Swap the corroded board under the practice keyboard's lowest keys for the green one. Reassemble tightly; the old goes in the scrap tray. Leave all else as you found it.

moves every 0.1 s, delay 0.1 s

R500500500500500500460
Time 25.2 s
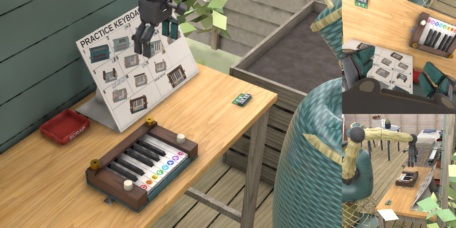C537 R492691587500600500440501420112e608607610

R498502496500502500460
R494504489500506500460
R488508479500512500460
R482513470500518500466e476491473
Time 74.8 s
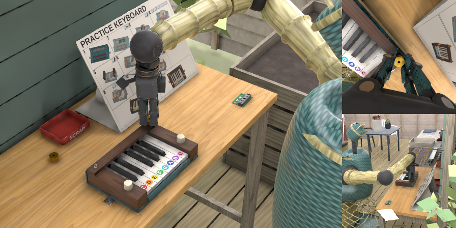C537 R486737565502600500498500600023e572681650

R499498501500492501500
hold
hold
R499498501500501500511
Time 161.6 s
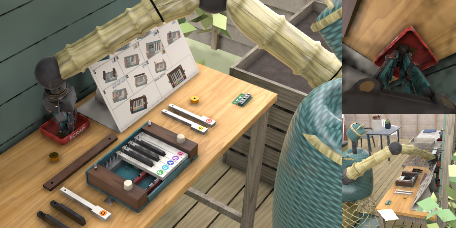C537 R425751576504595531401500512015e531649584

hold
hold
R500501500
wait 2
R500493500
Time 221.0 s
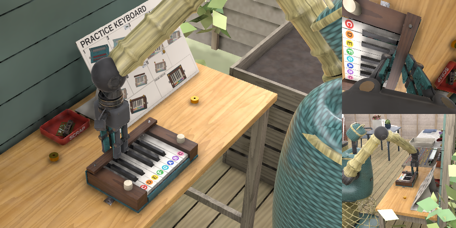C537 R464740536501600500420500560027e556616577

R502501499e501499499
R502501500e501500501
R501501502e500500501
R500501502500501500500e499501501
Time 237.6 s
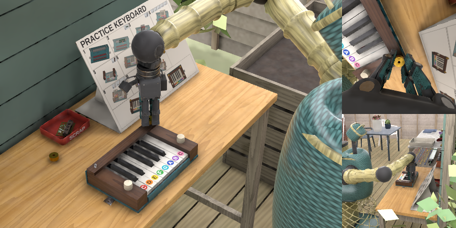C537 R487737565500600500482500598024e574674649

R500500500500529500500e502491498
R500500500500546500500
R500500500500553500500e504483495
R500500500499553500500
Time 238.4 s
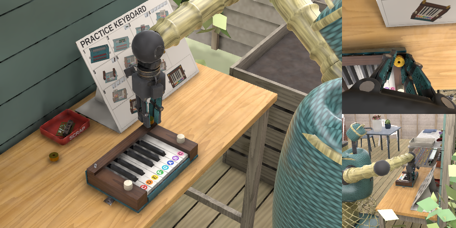C537 R487737565500600500589500546023e576662645

R501500500499552499500e503482492
R501500500500553500500e503481491
R501500500500554499500
R501501500500554499500e503477487
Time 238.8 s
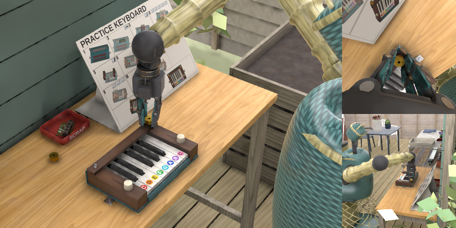C537 R486737565500600500592500460023e578652640

R501501500500555499500e503477487
R501501500500555499500e502477485
R501501500500556499500
R501501500500555499500e502475481
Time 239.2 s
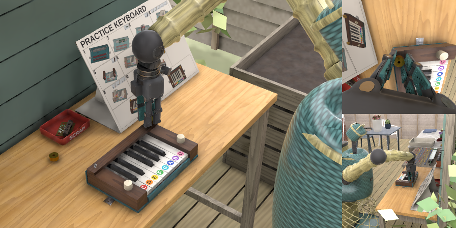C537 R486737565499600500543500410023e579644635

R502501499500555499500
R502501499499557499500e502473477
R502501499499558499500e501473475
R502501499499558499500e501472472
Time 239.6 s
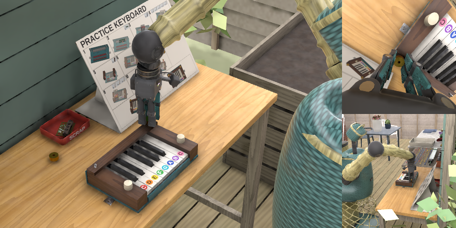C537 R486737566499600500451500413023e581629623

R502501499499558499500e500472469
R501501499499558499500
R501501498499558499500e499472462
R501502498500559499500e499473459
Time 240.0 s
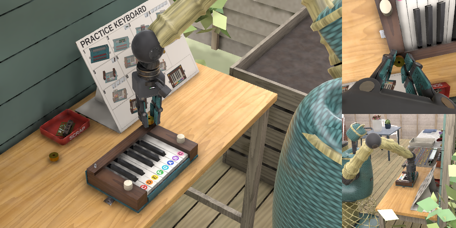C537 R486737566500600500405499470023e581620613

R501502498500554499500
R501501498500533499500
R501501498500512499500
hold
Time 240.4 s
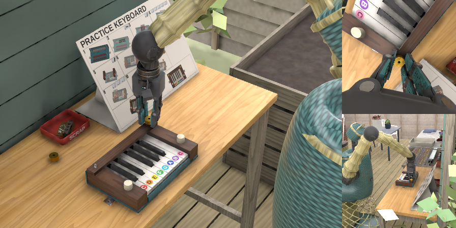C537 R487737566499600500405499532023e581610598

hold
R501501498500499500511
hold
hold
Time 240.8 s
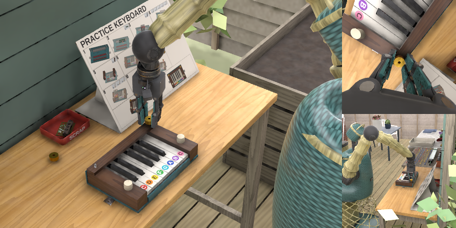C537 R487738566499600500405499532035e581610596

R500500499500500499500
R500500500500496499500e499504507
R500500500500476500500e500513524
R500500500500454500500
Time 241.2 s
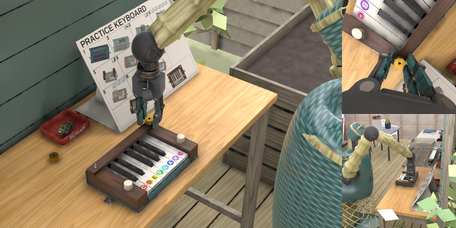C537 R487737565500600500404500526034e581610597

R500501501500443500500e501528542
R500500500500442500500
R500500500500441500500e500531539
R500500500500442501500e499531536
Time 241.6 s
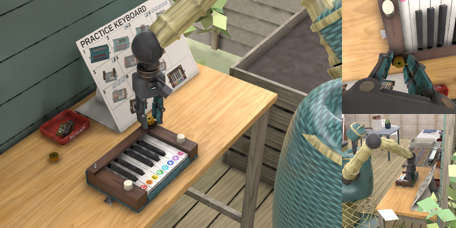C537 R487738565500600500416500446034e581621614

R499501500500443501500e498531532
R500500500500443500500
R500500499501443500500e497528524
R500500499501444500500
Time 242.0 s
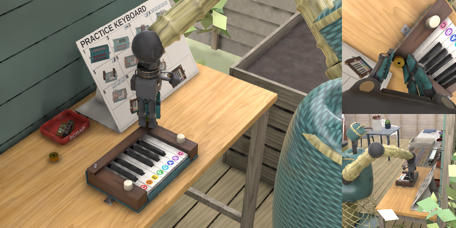C537 R487738566500600500486500401035e580634627

R500500500500445500500e497527520
R500500500500445500500
R500500500500445500500e498526517
R500500499500445500500
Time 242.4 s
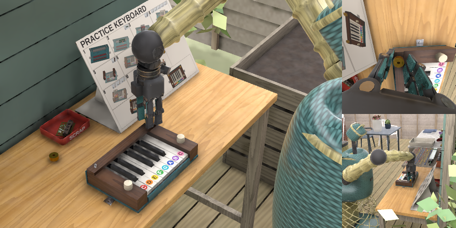C537 R487738566500600500564500423034e579645636

R500500500500445501500e497524513
R500500500500447501500e498523513
R500501500501448500500e496522511
R500501500501447500500
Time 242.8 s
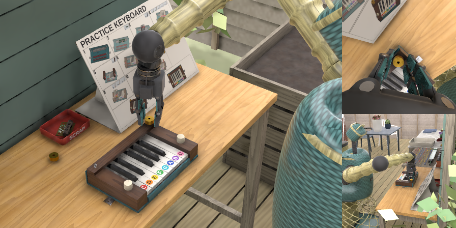C537 R487738566500600500600500503035e577657643

R500500499500447500500e497519508
R500499500500447500500e497520508
R500500500500447500500
R500500500500448500500e497518507
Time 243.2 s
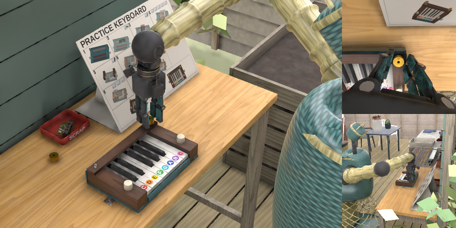C537 R487738566500600500575500567034e576664645

R500500499500448501500
R500501500500447501500e498518506
R500500500501448500500e496518505
R500500499501463500500
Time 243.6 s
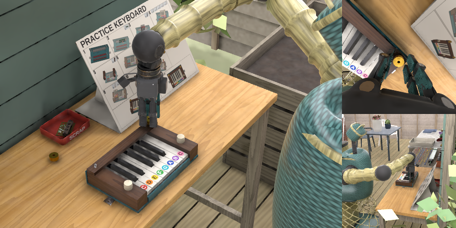C537 R487738566500600500506500600034e575671648

R499500499500483500465
hold
R500500500
hold
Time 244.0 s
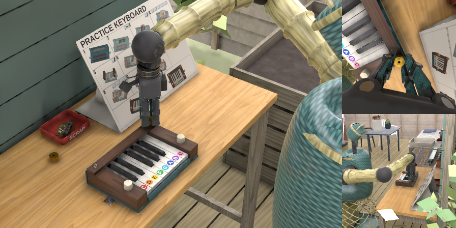C537 R487738565500600500481500598024e574674649

R500500500500501500500
R500500500500516500500
R500500500500537500500e502488496
R500500500500550500500e503487496
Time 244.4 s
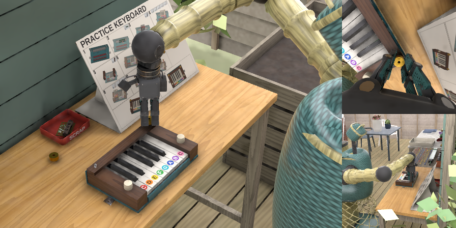C537 R487738565500600500507500600023e575671648

R500500500500553500500
R500500500499553500500e504483495
R500500500499554500500e503485495
R500500500499553499500
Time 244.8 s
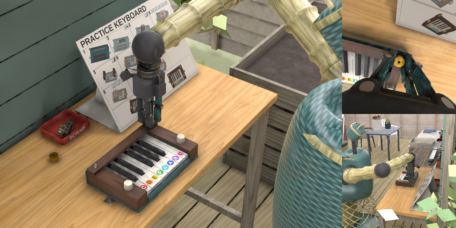C537 R487738565500600500576500564023e576664646

R500500500499552499500e503482493
R501501500500554500500e504482493
R501501500500553500500
R501501500500553499500e503480490
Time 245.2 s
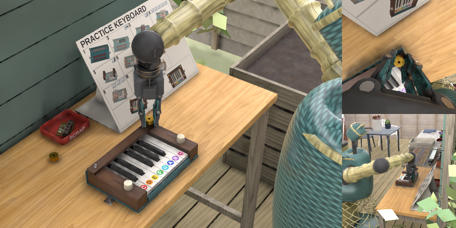C537 R487738565499600500600500491023e577656642

R501501500500553499500
R501501500500553499500e502479488
R501501500500554499500
R501501500500554499500e502478486
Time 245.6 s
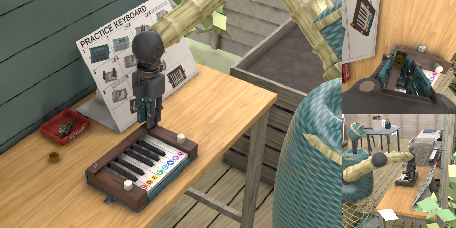C537 R486738565499600500571501429023e578649638

R501501500499554499500
R501501500499556499500e502475482
R502501499499556499500e502475480
R502501499499555499500
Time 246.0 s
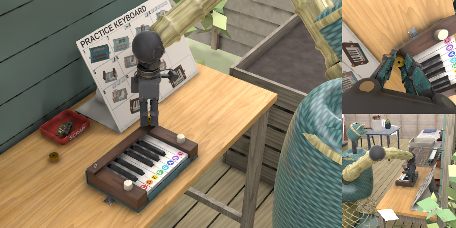C537 R486738566499600500496500400023e580639631

R502501499499555498500e501474475
R502501499499557498500e500474474
R502501499499558499500e500472470
R501501498500557499500e499471466
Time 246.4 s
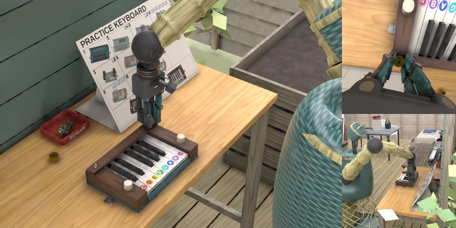C537 R486738566499600500416499445023e581624618

R501502498500558499500
R501502498500559499500e499471458
R501502498500551499500
R501502498500529499500
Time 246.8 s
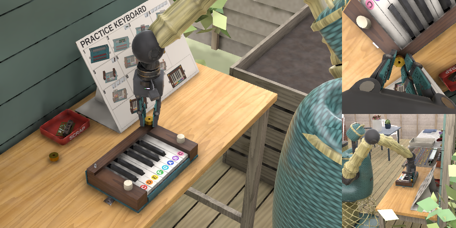C537 R487738566499600500403499524023e581612601

hold
hold
R501502498500499499511
hold
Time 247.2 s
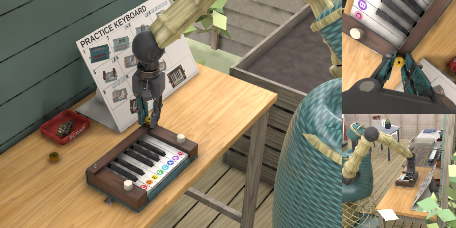C537 R487738566499600500406499533024e581611599

hold
hold
R500499500
R500499500500483500500e501509517
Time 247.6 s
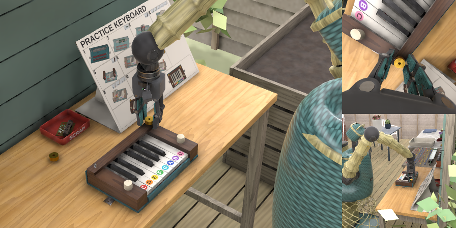C537 R487738565500600500405500532035e580611599

R500500500500459500500
R500501501500445500500e501528542
R500500500500442500500
R500499499500442501500e500531538
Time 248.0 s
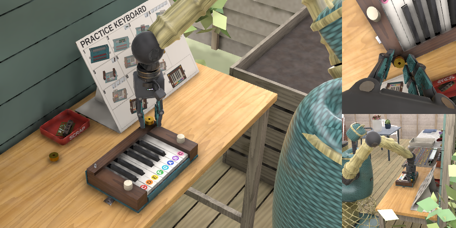C537 R487738565500600500404500473034e580618610

R500500500500441501500
R500501501500442500500e498531531
R500500500500445500500e497530527
R500500499500445500500e497528524
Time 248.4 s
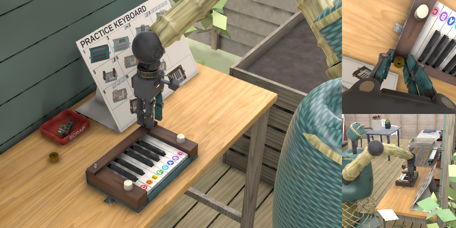C537 R487738565500600500459500409034e580631625

R500500500501445500500e497527521
R500500500501445500500
R500500499500444500500e497525517
R500500499500445500500e497526517
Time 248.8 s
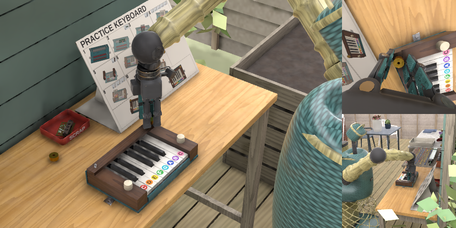C537 R487738565500600500539500408035e579642634

R500501500500446501500
R500500500500447501500e497522512
R500499500500447500500e497522512
R500501500500448500500e496523511
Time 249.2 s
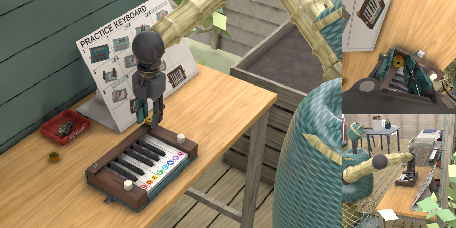C537 R487738565500600500594500465034e578652640

R499501500501448500500
R500500499501447500500e496519508
R500499499500446501500
R500501500500447500500e497520508
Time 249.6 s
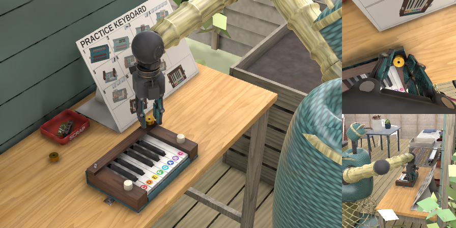C537 R487738565500600500586500551034e576663645

R500500501500448500500
R500500499500447500500e497518506
R500500500501447500500e497518506
R500501500501447501500
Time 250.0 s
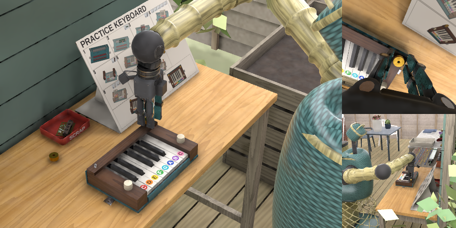C537 R487738565500600500534500594034e575669647

R500500499500454500500e498515505
R500499499500474500500
R499500500500492500465
R500500500
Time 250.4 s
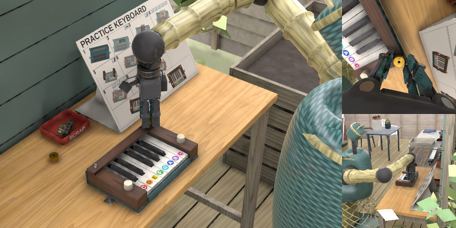C537 R487738566500600500482500598035e574675649

hold
hold
R500500500500507500500
R500500500500526500500e501491497
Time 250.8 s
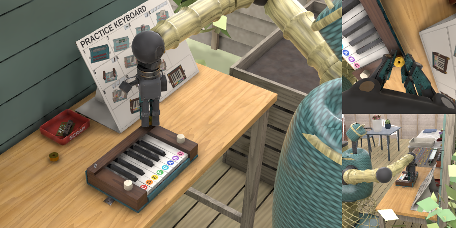C537 R487738565500600500486500599023e574674649

R500500500500544500500e502487496
R500500500500552499500
R500500500500554499500e503483495
R500500500500553500500
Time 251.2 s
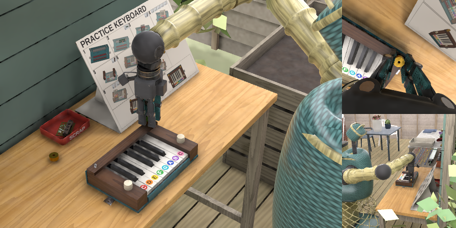C537 R487738565500600500545500589023e575669647

R500500500500553500500e503483494
R500500500499553500500
R501500500499553500500e504483494
R501500500500553500500
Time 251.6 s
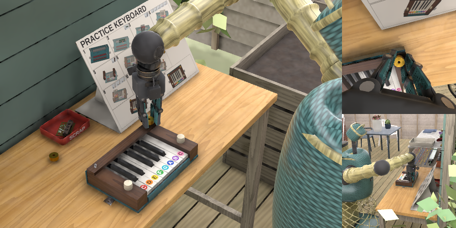C537 R487738565500600500595500530023e576662645

R501501500500553500500e503481491
R501501500500553499500
R501501500499553499500e503480490
R501501500500553499500e503480489
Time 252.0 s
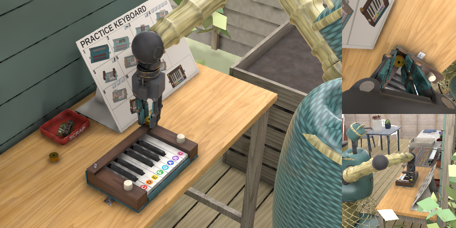C537 R486738565499600500584500445023e578651640

R501501500500554499500
R501501500500554499500e503477485
R501501500499556499500
R502501500499556499500e502475482
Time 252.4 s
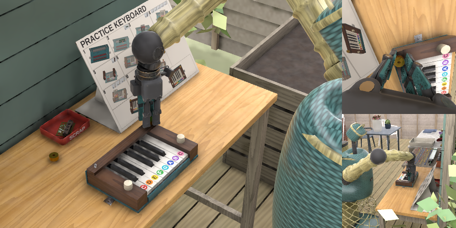C537 R486738565499600500528500404023e579644635

R502501499499555499500e501475480
R502501499499555499500e501475478
R502501499499556499500e501474475
R502501499499557499500e500473472
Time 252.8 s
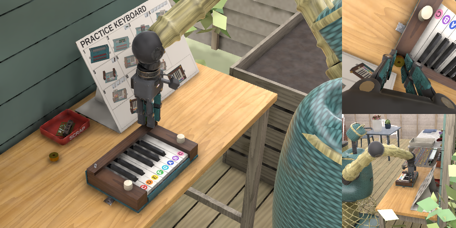C537 R486738566499600500448500415023e580633626

R501501499499559499500e500471468
R501501498499559499500e499471465
R501502498499559499500
R501502498500557499500e498472458
